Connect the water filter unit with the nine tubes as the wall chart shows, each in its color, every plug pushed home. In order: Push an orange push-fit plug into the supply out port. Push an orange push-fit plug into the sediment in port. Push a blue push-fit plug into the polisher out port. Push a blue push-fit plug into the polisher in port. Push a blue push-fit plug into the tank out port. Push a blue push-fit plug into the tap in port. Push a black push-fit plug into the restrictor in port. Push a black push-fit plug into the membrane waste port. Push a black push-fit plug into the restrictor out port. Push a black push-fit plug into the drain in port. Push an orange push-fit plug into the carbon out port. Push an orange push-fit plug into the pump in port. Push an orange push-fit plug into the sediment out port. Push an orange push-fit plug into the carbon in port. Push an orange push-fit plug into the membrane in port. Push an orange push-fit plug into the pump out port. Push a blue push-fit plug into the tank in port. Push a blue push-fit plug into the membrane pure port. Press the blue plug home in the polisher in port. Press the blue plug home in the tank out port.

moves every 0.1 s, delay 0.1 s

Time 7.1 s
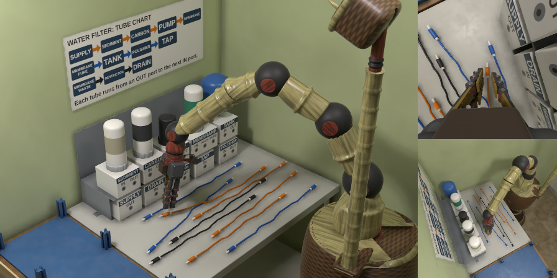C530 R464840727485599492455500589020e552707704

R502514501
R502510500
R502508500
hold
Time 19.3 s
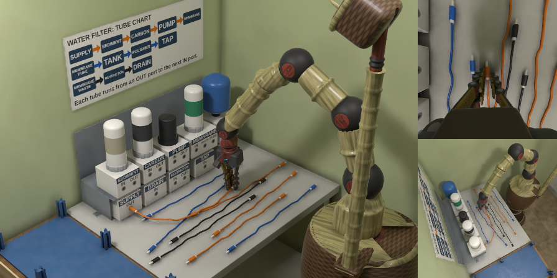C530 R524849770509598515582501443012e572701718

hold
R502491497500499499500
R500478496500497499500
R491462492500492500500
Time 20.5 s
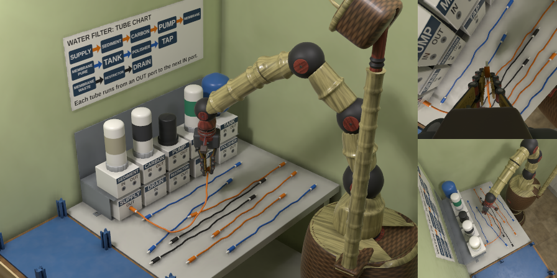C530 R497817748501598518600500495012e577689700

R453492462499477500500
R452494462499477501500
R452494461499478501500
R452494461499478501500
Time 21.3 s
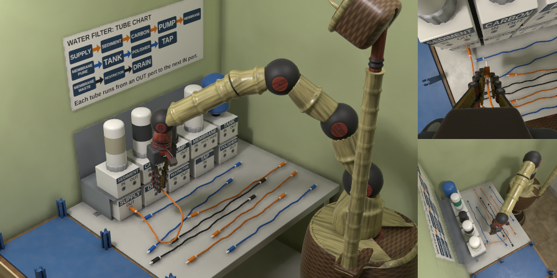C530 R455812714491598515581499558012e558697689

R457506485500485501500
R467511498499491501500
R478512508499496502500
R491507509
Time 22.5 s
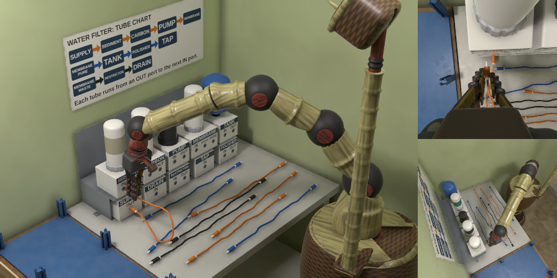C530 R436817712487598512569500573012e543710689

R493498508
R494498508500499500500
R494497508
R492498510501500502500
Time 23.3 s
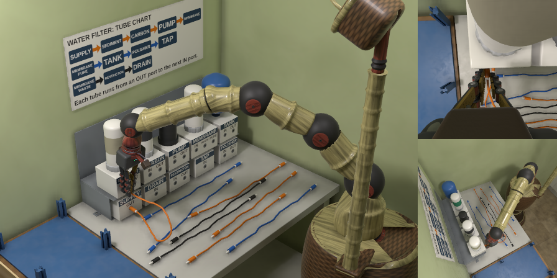C530 R430817717488598513568499573012e538717692

R488496514
R492497508502500504500
R497498503500500502500
R501498499500500501500
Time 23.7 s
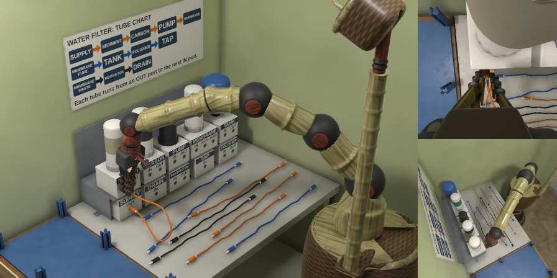C530 R430817717487598513568499573012e537718692

R505499497499500500500
R505499497
hold
hold
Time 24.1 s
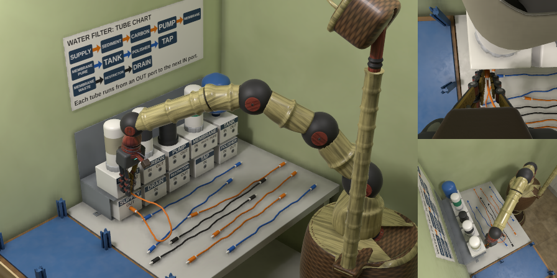C530 R430817717487598512568500573012e539715692

R505499498500500499510
R505499498500500499508
hold
R505499497
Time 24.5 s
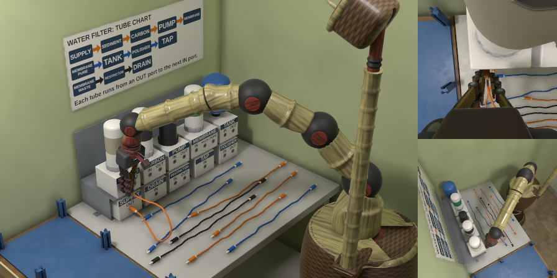C530 R430817717487598512568500573012e539715691

hold
hold
R504494500
R508485497500501500500
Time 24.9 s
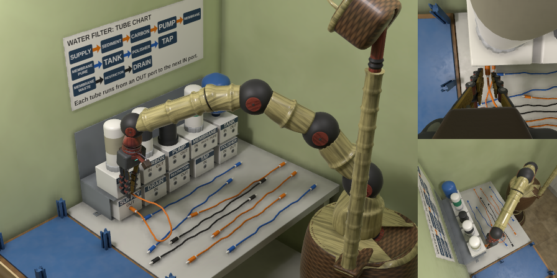C530 R431817716488599512568499573020e539715691

R518476498500504501500
R531473504500508501500
R541480517500513500500
R546492531500518499500
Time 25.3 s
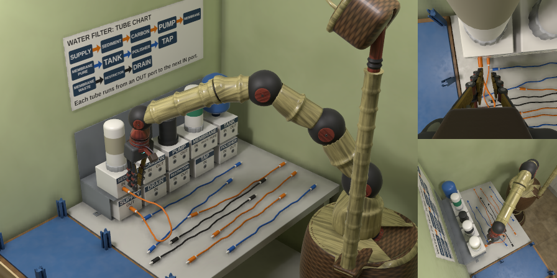C530 R440809716488598513574500567020e546707690

R548503539499521499500
R548506542500522499500
R549504541500522499500
R549503539500522500500
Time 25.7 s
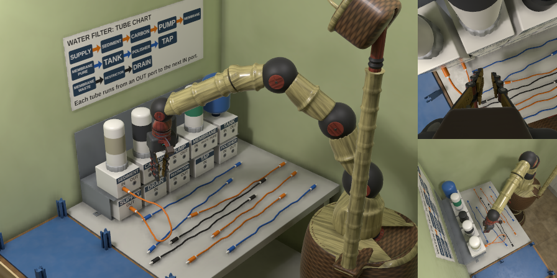C530 R460810733493599515591500542020e557699695

R550503539501522500500
R549504539501522499500
R549506540500522499500
R548509540500523499500
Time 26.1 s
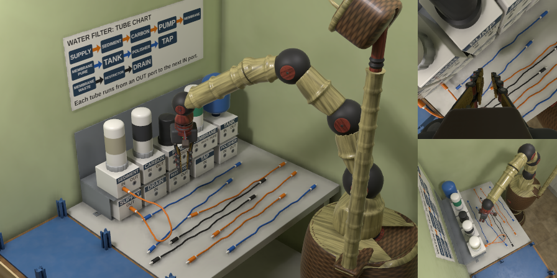C530 R480812750498599517599500511020e567694701

R548511540501523499500
R548515538501522499500
R546518537501522500500
R545521537500522500500
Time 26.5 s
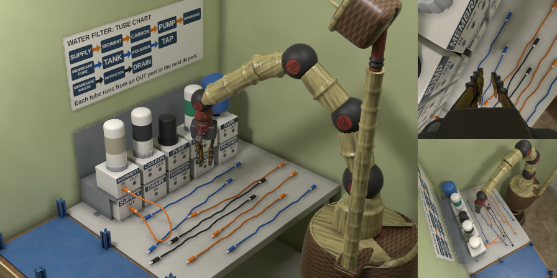C530 R500819766504599517598500478020e573693708

R543523535500522499500
R540525532501520499500
R533522526501517499500
R524516518501512500500
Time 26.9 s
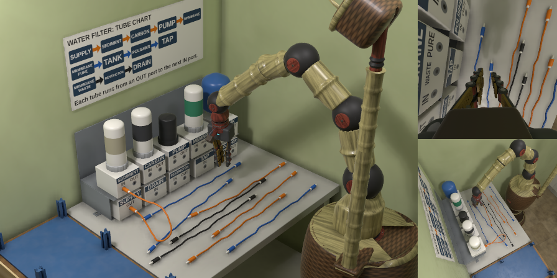C530 R517829781509599514586500449020e576696717

R513508511501507500500
R506503503
hold
hold
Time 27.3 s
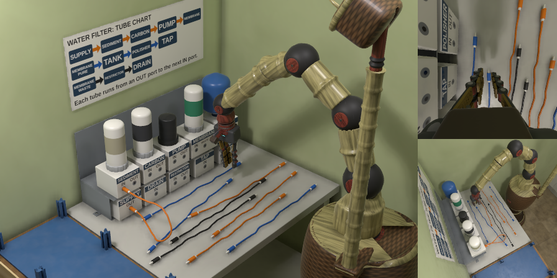C530 R522833785510599514581500442020e576698721

hold
hold
R501498499
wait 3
R498507494
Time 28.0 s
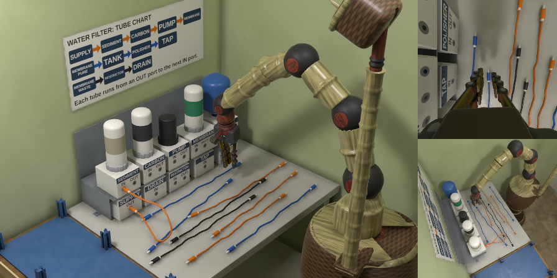C530 R522833785510598514581500442020e576698720

R495516489
R494524485500501500500
R493525486
R496523490
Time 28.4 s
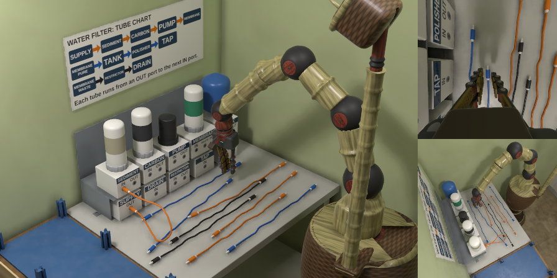C530 R520839781511598514581500441020e573701721

R499519496
R501514499500500501500
R501509500
R502504500
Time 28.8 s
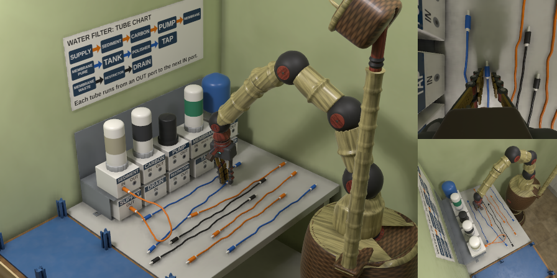C530 R518848778511598514581500441020e569705722

R502501499
hold
R501501500500500500480
hold
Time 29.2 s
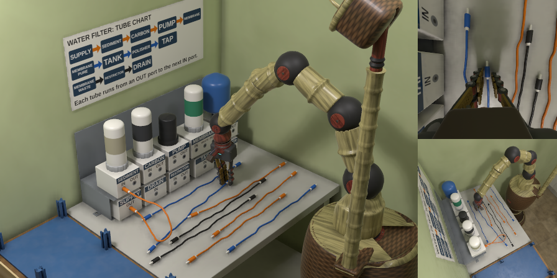C530 R519849778510599514581501441020e569705722

hold
R502501499
hold
hold
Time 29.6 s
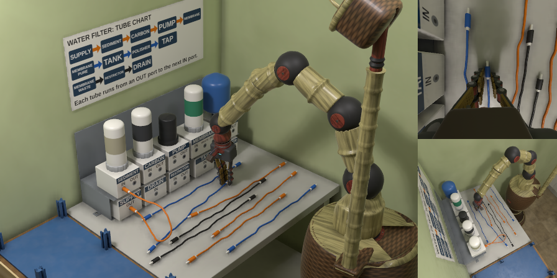C530 R518849779509599514581501441014e569705722

hold
hold
hold
hold
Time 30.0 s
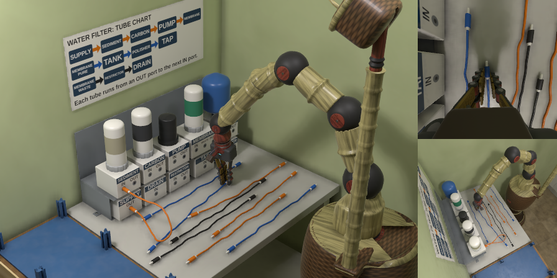C530 R518849779509599514581501441012e569705722

hold
hold
R502490499
R502477499
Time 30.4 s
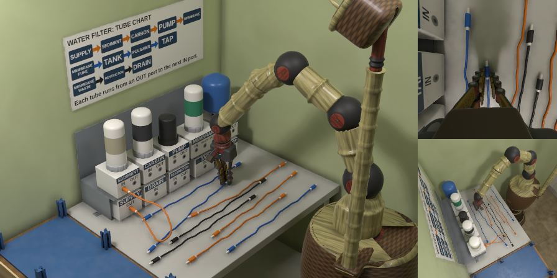C530 R518849779509598514581501441012e569705722

R501458500
R502446500
R501438500
R501435500499501499500
